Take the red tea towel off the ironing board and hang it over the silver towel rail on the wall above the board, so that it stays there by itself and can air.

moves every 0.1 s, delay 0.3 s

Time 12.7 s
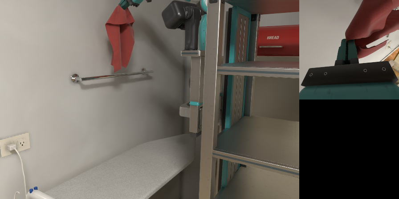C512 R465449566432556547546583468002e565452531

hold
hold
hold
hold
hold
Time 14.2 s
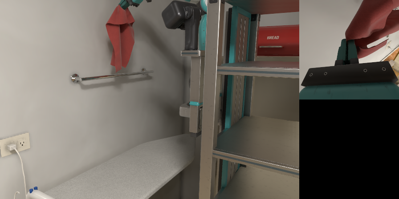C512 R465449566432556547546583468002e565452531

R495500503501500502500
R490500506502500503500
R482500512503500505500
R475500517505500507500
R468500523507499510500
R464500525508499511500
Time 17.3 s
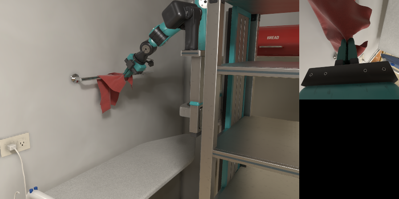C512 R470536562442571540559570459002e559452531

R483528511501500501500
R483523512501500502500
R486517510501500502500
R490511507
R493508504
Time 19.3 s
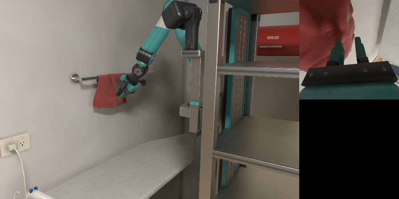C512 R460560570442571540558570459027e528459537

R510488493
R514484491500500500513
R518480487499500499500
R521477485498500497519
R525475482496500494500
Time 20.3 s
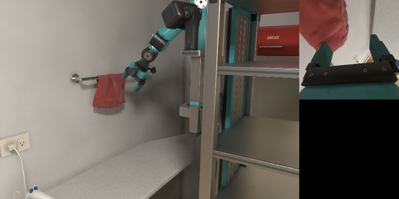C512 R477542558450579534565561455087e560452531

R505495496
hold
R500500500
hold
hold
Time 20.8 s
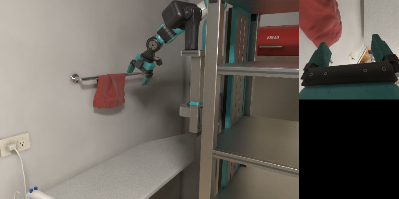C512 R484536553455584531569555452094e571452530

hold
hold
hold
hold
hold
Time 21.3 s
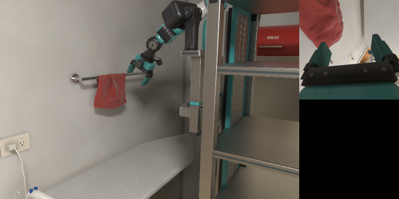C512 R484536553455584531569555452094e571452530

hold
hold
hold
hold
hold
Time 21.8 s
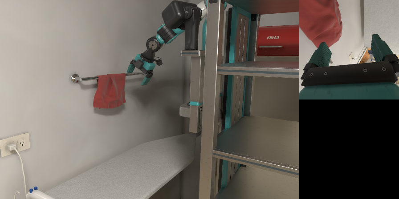C512 R484536553455584531569555452094e571452530

hold
hold
hold
hold
hold
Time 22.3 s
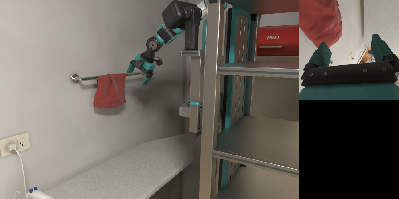C512 R484536553455584531569555452094e571452530

done
